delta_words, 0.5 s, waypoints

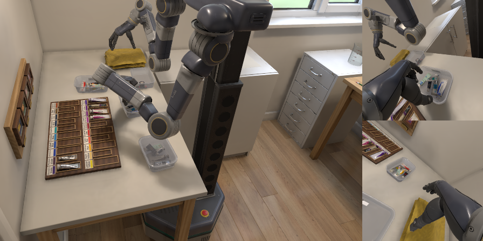R -252 651 1399, 0 100 0, -95 0 -31, 96, tips 15 -12 123, 21 106 124, 4 106 125, -13 107 122, -28 104 102. L -167 713 1033, 12 98 15, -27 18 -95, 47, tips 15 -4 124, 15 -89 125, 6 -43 75, -10 -40 66, -21 -39 60. Base. Camera 804, 6 63 78, 100 -9 0

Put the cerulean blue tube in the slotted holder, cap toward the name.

R down 1 away 2t500500500 L right 10 down 13 away 56 tipnear 16 cw 25 close 30t500480500i500523500m500499501r500500500l500500500
